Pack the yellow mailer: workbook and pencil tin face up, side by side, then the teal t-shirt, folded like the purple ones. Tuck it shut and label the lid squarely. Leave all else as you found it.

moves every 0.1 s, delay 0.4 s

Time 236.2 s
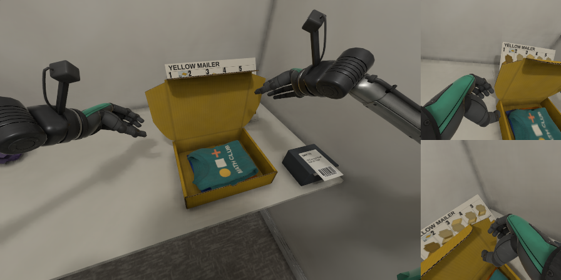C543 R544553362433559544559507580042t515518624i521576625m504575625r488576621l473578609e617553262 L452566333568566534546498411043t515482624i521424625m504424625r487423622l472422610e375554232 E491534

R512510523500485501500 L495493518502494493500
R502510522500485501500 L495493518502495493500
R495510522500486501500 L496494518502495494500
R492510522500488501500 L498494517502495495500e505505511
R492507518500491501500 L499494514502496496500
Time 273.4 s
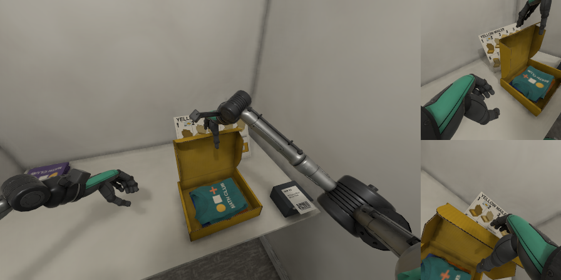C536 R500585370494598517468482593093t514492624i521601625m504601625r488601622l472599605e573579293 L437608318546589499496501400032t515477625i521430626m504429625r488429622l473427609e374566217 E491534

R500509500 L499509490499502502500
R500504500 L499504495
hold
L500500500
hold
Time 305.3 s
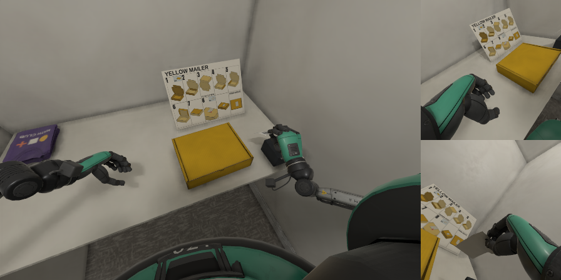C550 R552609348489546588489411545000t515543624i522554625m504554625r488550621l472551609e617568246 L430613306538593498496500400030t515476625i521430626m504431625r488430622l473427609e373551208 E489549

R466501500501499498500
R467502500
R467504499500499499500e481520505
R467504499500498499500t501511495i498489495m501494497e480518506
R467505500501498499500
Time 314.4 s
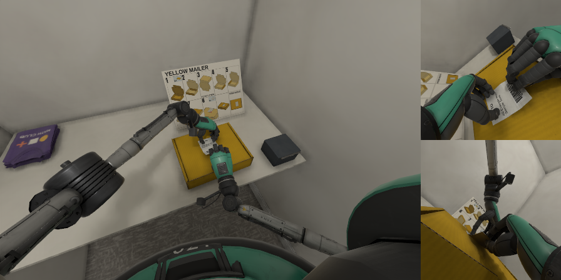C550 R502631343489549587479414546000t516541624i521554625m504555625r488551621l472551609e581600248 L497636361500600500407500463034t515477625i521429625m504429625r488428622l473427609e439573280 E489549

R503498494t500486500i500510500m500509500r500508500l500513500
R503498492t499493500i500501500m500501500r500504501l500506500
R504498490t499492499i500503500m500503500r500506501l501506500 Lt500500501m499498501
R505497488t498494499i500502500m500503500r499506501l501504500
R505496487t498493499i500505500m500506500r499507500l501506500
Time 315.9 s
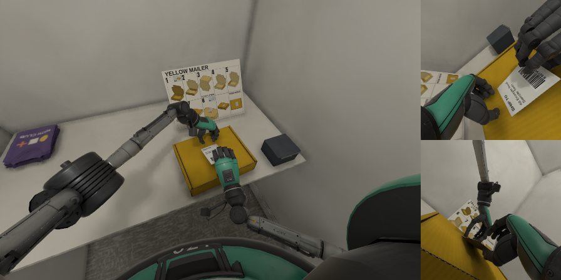C550 R506626333489549587479414546029t514523624i521567625m504567625r487568622l473570609e589597241 L497636361500600500407500463033t515477624i521429625m504429625r488428622l473427609e439573280 E489549

Rt501502500 Lm501499501
hold
Rt501500500i500498500m500499500r500498500l500498500 Li499500500
R500501500t500504499i500499500r500494500l500494500 L500502499t499501500
R501502499t501508498i500497499m500498499
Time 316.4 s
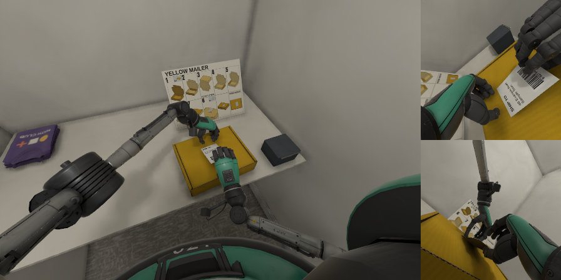C550 R506626333489549587479414546025t515527624i521567625m504567625r487568622l473570609e589597241 L497636361500600500407500463033t515477624i521429625m504429625r488428622l473427609e439573280 E489549

R501502499t501513497i499495499m500497499 Lt499501500i501500500
R501502499t501509498i499496499 Li501500500m500498501
R501502499t500508497i500496499m500498499
R501503498t500501500i500499500
R500503498t500502499i500498500
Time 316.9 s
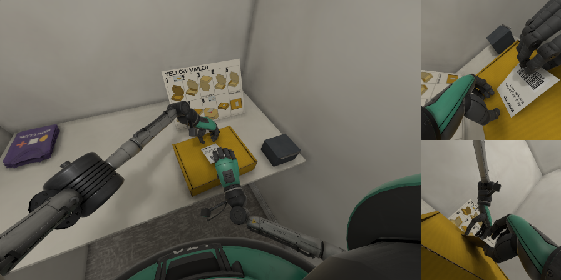C550 R507627332489549587479414546015t516534623i521564624m504565625r487562622l473564609e589597241 L497636361500600500407500463034t515478624i520429625m504429625r488428622l473427609e439573280 E489549

R500503499t500498501i500501500
R501502499t500502499i500499499 Lt500501500
R501502499t500503499m500499500 Lm500498501
Rt500506498i500496499m500497500r500498500l500498500
Rl500497500
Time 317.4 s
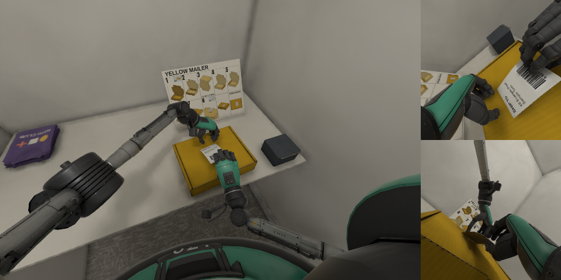C550 R507628332489549587479414546006t516540621i521560624m504563624r487562622l473564609e589597241 L497636361500600500407500463034t515478624i521429625m504429625r488428622l473427609e439573280 E489549

Ri500497500m500497500r500498500
Rt500503500i500497500m500498500r500498500l500498500
Rm500498500r500498500l500498500 Lm499498501
Rt500503499i500497499m500498499r500498500l500498500
Rt501504499i500496499m500497500r500497500l500497500
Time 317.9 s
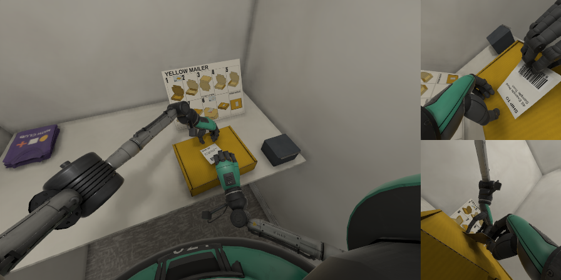C550 R507629331489549587479414546000t516545620i521558623m504560624r487560622l473561609e589597241 L497636361500600500407500463034t515478624i521429625m504429625r488428622l473427609e439573280 E489549

L499500500
L499497500t501500500
Rt500506498i500495499m500497499r500499500l500499500 L500494499m500498501
R500501501500501500500r500499500l500499500 L501492498m501500500
R500502502i499494498r500498500 L501493497m501501499
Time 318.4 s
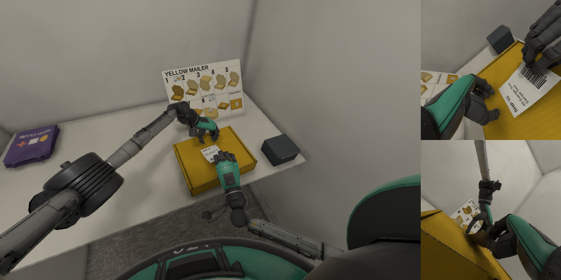C550 R507629331489549587479414546000t516545621i521557624m504558624r487556622l472558609e589597241 L497635361500600500407500463035t515478624i521429625m503428626r488428622l473427609e439573280 E489549

R499502503500501500500t501507497l500498500 L502495495
R499502504500502500500 L503497493
R499503504i500494498 L503498492m500501500
R499504505500501500500 L503498492
R499504505500501500500 L503499492
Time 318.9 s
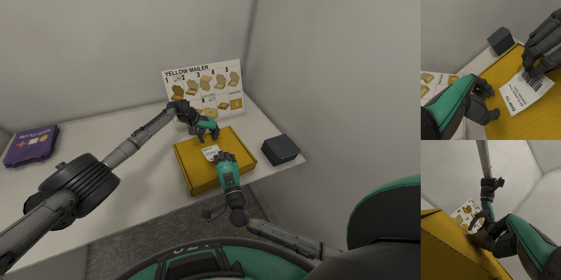C550 R507630332490549587480414546000t516545621i520556624m504557624r487554622l472556609e588598241 L497632360500600500407500463035t515478624i521429625m504428625r488428622l473427609e436574280 E489549

R499504504 L502500492
R500504503500501500500 L502501493
R500502503500501500500 L502501495
R500501502 L501501497
hold
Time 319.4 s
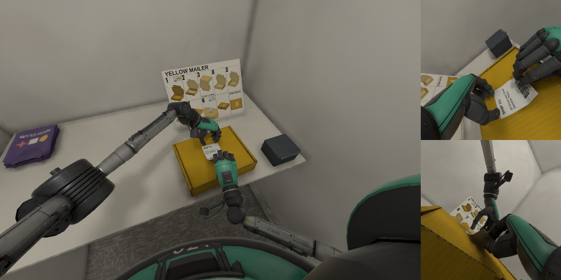C550 R507632335492549587481414547000t516546621i521556624m504557624r487554622l472555609e585599242 L498632355500600500407500463034t515478624i521429625m504429625r488428622l473427609e433576277 E489549

Rt500506498
hold
hold
R500500501500499500500i500493498m500497500
R500500501500498500500
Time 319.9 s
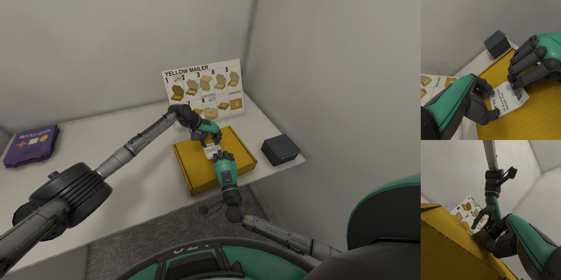C550 R507632336493549587482414547000t516546621i521556624m504557624r487554622l472555609e584599242 L499632354500600500407500463034t515478624i521429625m504429625r488428622l473427609e432577277 E489549

R500500501500497500500t501507497r500497499
R501501502500496500500t501508497i499492497m500497499l500499500
R501501502500496500500
R501500502500496500500
R501500503500496500500
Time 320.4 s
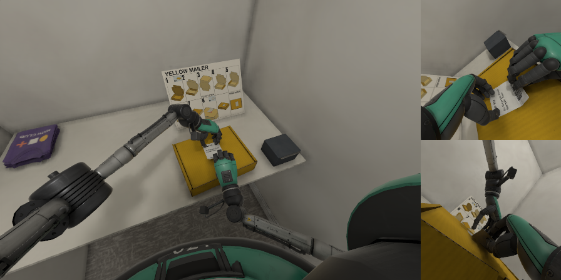C550 R507632336490549587480414546000t516546621i521556625m504557625r487553622l472555609e585599243 L499632354500600500407500463034t515478624i521429625m504429625r488428622l473427609e432577277 E489549

R501501503500496500500
R501501502499497500500
hold
hold
Lt500502500i500497500m500497500r500497500l499497500
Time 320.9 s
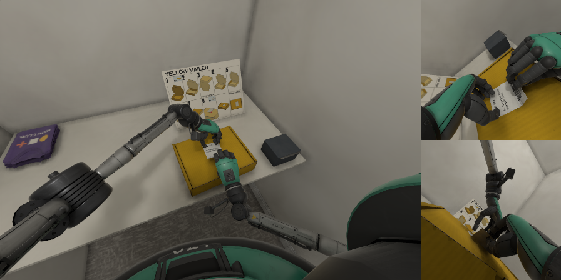C550 R507632336484548586477413544000t516546621i521556625m504556625r487553622l472554609e589597245 L499632354500600500407500463034t515478624i521429625m504429625r488428622l473427609e432577277 E489549

hold
hold
Lt500501500l500499500
Lt500503500i500498500m500498500r500498500l500498500
Rt500508497i500490496m500497498r501499500 L500500501i500497500m500497500r500497500l500497500
Lt500503500
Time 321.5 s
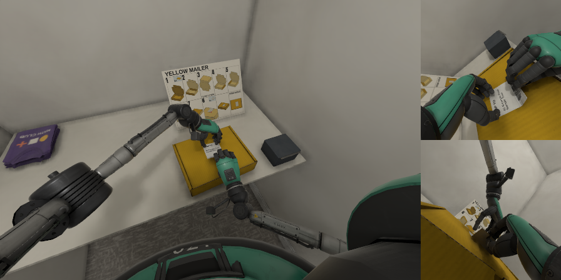C550 R507632336483549586476414545000t516546621i521556625m504556625r487553622l472554609e589596246 L499632354500600500407500463039t515480624i521426625m504426625r488425622l472424609e432577277 E489549

hold
Lt500502500i500498500m500498500r500498500l500498500
L500500501t500503500i500497500m500497500r500497500l500497500
L500500502i500498500r500498500
L500500502t500505500i500496500m500495500r500496500l500495500
L500500502t500502500i500498500m500498500r500498500l500498500
L499500502t500506500i500494500m500495500r500494500l500495500
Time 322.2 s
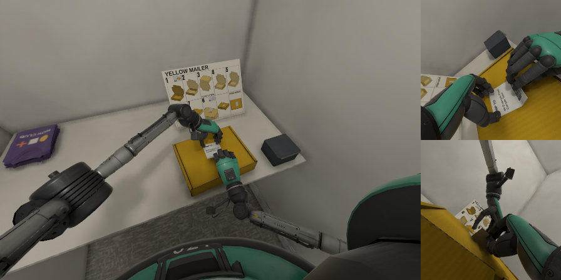C550 R507632336483549586476414545000t516546621i521556625m504556625r488553622l472554609e589596246 L499632354500600500407500463048t515485624i521421625m504421625r488420622l472419609e433577277 E489549

L499500502t500502500i500498500m500498500r500498500l500499500
L500500502t500507500i500494500m500494500r500494500l501497500
L500500503t500502500i500498500m500498500r500499500l500499500
Lt500507500i500493500m500493500r500493500l500496499
Rm500497499r499500500 L500500502t500502500i500498500m500498500r500498500
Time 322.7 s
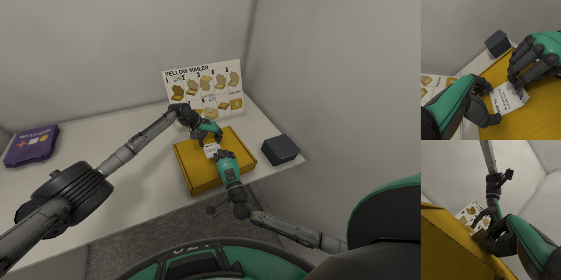C550 R507632336483549586476414545000t516546621i521556625m504556625r488553622l472554609e589596246 L499632355500600500407500463059t515490624i521416625m504416625r488415622l472414609e433576277 E489549

L500500503t500507500i500493500m500493500r500493500l500494498
L499501503t500503500i500498500m500498500r500498500l500496499
L499501502t500507500i500493500m500493500r500493500l500494498
L499501502t500503500i500498500m500497500r500497500l500498499
L500501503t500507500i500493500m500493500r500493500l500495498
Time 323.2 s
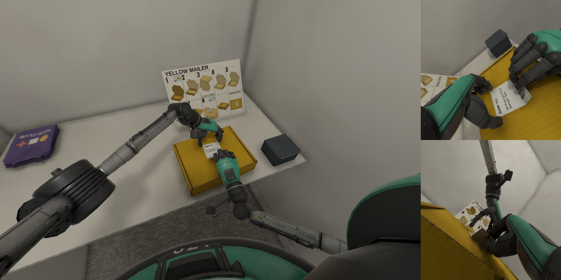C550 R507632336483549586476414545000t516546621i521557625m504556625r487553622l472554609e589596246 L499632357500600500407500463074t515497625i521409626m504409625r488408622l472407608e434576278 E489549

L500502502t500503500i499497500m500497500r500497500l500497499
L500502502t500506500i499494500m500494500r500494499l499493497
Ll499496498
L500501502t501506499i500495499m500494500r500494500l499495497
Ri499489496
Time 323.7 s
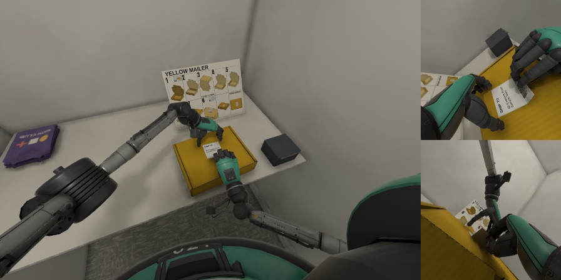C550 R507632336483549586476414545000t516547621i521557625m504557625r487553622l472554609e589596246 L498633357500600500407500463088t515505625i521401626m504402626r488401622l473403606e435575278 E489549

L500502501
hold
hold
hold
L499501500
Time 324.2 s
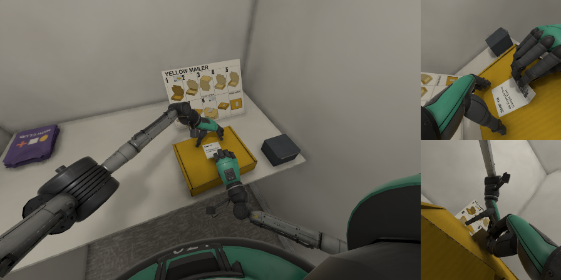C550 R507632336483549586476414545000t516546621i521557625m504557625r487553622l472554609e589596246 L498634358500600500407500463096t515511623i521396625m504396626r487395622l472400604e436575279 E489549

L499503500
L500504500
L501503500
L500502501
L500503501m500499500
hold
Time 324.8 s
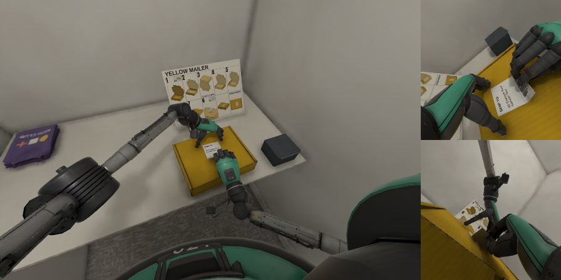C550 R507632336483549586476414545000t516546621i521556625m504556625r487553622l472554609e589596246 L498635358500600500407500463096t515511623i521396625m504395626r487395622l472400604e437575279 E489549

Rt500507497m500498499r501497499 L500503500
hold
hold
R501500502 Lm500498500
R501499502
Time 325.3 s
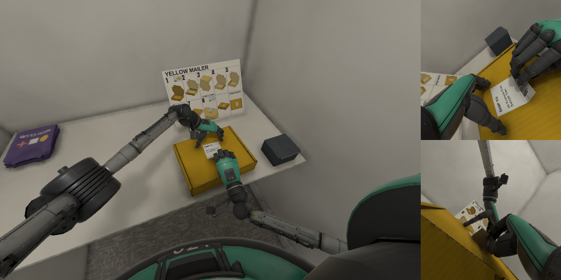C550 R507632337483549586476414545000t516546621i521556625m504556625r487553622l472554609e589596246 L498636358501600500407501463096t515511623i521396625m504396625r487395622l472400604e437576279 E489549

R500497502t500508497i499489495m500497499r500499500
R500495502 L500503500
R500495502r500499499
R500495502
R500495502 Lm500498500
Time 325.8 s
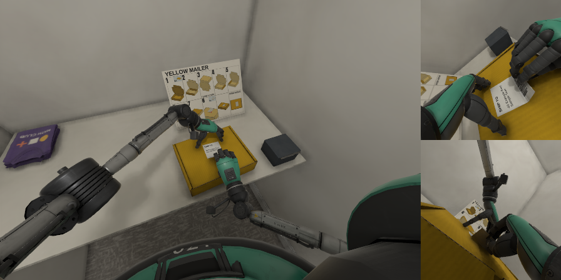C550 R507632337483549586476414545000t516546621i521556625m504556625r488552622l472554609e590596246 L498636358501600500407501463096t515512623i521396625m504395625r487395622l472400604e437576279 E489549

R500495502
R500495503
R499495503
R499495504 Lm499498500
R499496504
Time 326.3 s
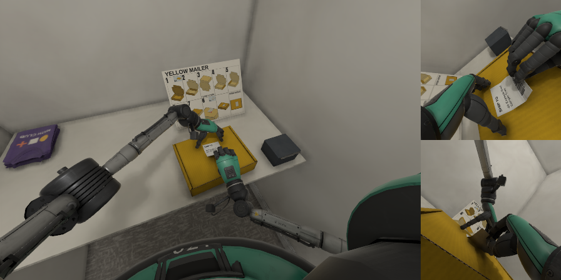C550 R507629337483549586476414545000t516546621i521556625m504556625r488551621l472554609e590596246 L498636358501600501407501463096t515512623i521396625m504395625r487395622l472400604e437576278 E489549

R499496504
R499495504
R499494503 Lm500497500
R499495502
R500495502
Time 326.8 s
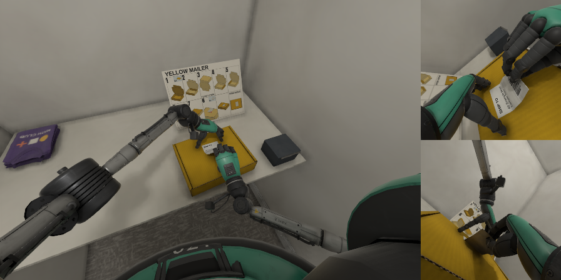C550 R506626339484549586476414545000t516546621i520556624m504556625r488551621l472554609e590596246 L498636358501600500407501463096t515512623i521396625m504395625r487395622l472400604e437576278 E489549

R500495502
R500495501
R500494501
R500494502
R500495503 Lm499497500
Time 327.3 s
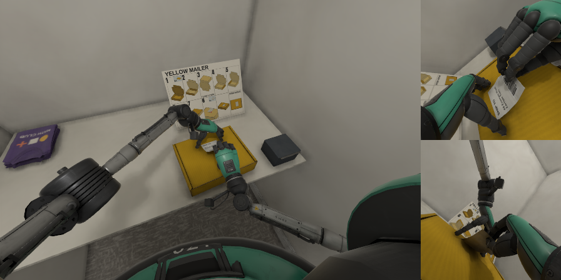C550 R506624340483549586476414545000t516546621i520556624m504556625r488551621l472554609e590596246 L498636358501600500407501463096t515512623i521396625m504395625r487395622l472400604e437576278 E489549

R500496503
R499496503
R499496502
R500497502
hold
